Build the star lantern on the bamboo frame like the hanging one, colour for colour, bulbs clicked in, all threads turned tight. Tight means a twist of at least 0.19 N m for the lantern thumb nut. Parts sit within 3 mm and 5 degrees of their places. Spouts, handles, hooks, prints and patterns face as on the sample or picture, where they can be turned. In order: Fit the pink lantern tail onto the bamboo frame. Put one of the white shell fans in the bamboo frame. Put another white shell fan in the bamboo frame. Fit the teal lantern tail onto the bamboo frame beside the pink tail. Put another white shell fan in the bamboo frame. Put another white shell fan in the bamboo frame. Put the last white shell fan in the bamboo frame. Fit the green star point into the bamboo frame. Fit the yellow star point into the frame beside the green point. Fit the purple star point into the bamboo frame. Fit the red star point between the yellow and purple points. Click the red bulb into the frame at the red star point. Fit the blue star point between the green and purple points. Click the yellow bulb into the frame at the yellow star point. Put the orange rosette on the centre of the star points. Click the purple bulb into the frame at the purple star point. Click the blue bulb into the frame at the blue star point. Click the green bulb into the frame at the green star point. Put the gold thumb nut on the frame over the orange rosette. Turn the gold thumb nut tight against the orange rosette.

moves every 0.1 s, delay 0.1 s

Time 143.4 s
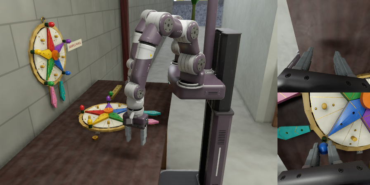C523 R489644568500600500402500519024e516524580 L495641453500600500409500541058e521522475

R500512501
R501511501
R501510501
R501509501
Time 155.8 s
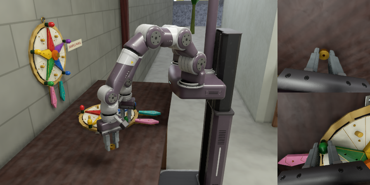C523 R479651520500600501402500519024e515546553 L471640443500600500417500445027e509533471

R501511502
R501503502
R501502502
hold
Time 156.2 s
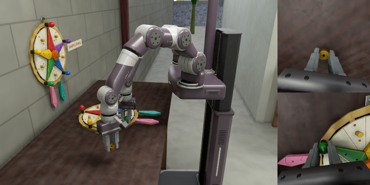C523 R480651520500600501402499519024e515545553 L470641442500600500417500445027e509533471

hold
hold
R501499501
R501497501
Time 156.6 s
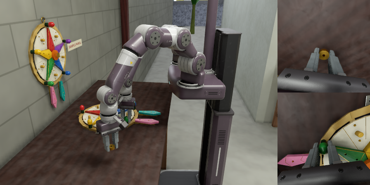C523 R480651520500600501402500519024e515545553 L470641442500600500417500445027e509533471

hold
hold
R501497501500500500514
hold
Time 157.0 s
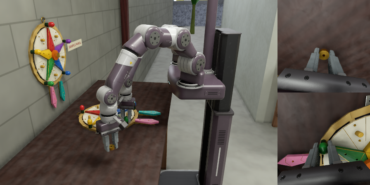C523 R480651520500600501402499519025e515545554 L470641442500600500417500445027e509533471

R501498502500500499500
hold
R501498501 L500499502500499500500
R501489500 L499499511500491500500
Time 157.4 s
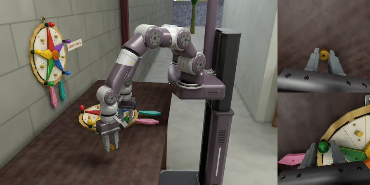C523 R479651521500600502402500519038e515545554 L470641442500600500417500444027e509533471

R500479503 L497499523500480501500
R497472516 L494498538500467501500
R493471531 L492499551500456500500
R489481546 L491499557501450500500
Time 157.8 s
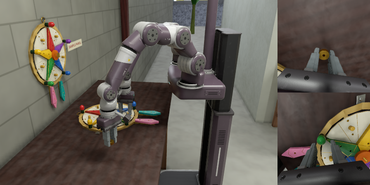C523 R478642525500600501402500519038e516538557 L468641454500600500443500418027e508531476

R487494556500500500500 L491499557501449500500
R485499559 L491500557501449500500
R485500560 L491500558501448501500
R485500560 L491499558502448501500
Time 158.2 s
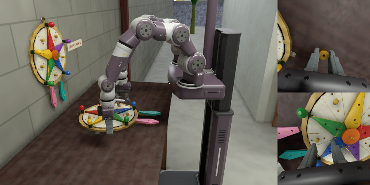C523 R473639548500600500402500519038e513530570 L464641479500600499516499401027e504528490

R485500561 L492499558502448500500
R486501561 L491499558501448500500
R485501560 L490500557501448501500
R484500560 L490500557501448501500
